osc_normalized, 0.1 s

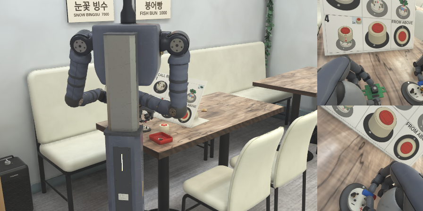R 349 -18 44, 0 0 -100, 75 -67 0, 0, tips 17 35 106, 19 55 108, 7 44 69, -10 41 61, -21 40 55. L 444 98 65, -45 -58 -68, -77 63 -4, 15, tips 15 -26 124, 15 -66 126, 6 -45 63, -10 -43 56, -22 -42 51. Base. Camera -1525 -337 713, 95 12 -28, 13 -99 -1

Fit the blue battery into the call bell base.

[-0.001, 0.001, -0.021, 0.000, 0.000, 0.000, 1.00, 0.000, 0.000, 0.000, 0.000, 0.000, 0.000, 0.000, 0.000, 0.000, 0.000, 0.000, 0.000, 0.000, 0.000, 0.000, 0.000, 0.000, 0.000, 0.000, 0.000, 0.000, 1.00, 0.000, 0.000, 0.000, 0.000, 0.000, 0.000, 0.000, 0.000, 0.000, 0.000, 0.000, 0.000, 0.000, 0.000, 0.000, 0.000, 0.000, 0.000]
